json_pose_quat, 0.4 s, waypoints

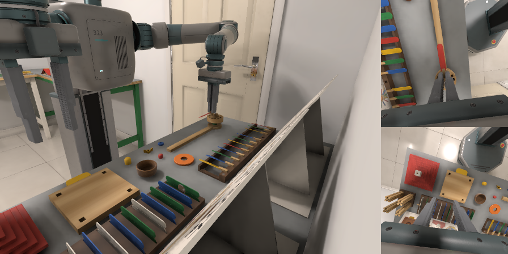R 443 -420 213, 0 0 -100, 0 100 0, 50. L 485 185 90, 0 0 -100, -99 16 0, 7. Base. Camera 809 -586 356, -45 81 -39, 87 49 2
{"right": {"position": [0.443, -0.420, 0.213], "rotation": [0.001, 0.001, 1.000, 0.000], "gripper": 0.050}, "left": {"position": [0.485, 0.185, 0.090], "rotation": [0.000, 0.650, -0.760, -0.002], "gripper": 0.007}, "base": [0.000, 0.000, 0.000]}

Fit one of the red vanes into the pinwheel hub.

{"right": {"position": [0.443, -0.421, 0.213], "rotation": [-0.001, 0.000, 1.000, 0.000]}, "left": {"position": [0.485, 0.185, 0.069], "rotation": [0.002, 0.651, -0.759, 0.000], "gripper": 0.000}}
